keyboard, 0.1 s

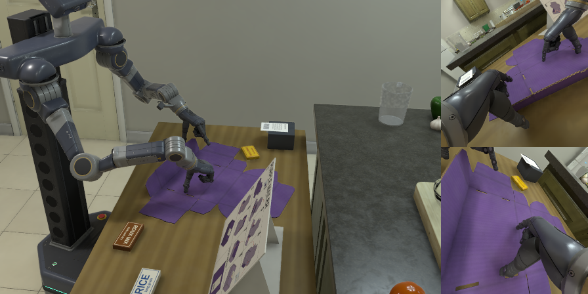R -76 995 1452, -4 100 6, 80 0 60, 70, tips 15 -12 122, 15 103 124, 6 43 75, -10 40 66, -22 38 60. L -100 950 1686, 11 95 -30, -87 24 42, 72, tips 15 12 123, 15 -106 124, 6 -43 74, -10 -40 66, -21 -39 60. Base. Camera 1008, 0 50 87, 100 0 0

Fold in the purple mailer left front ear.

R> x15 L> d2 w4 q1 x1
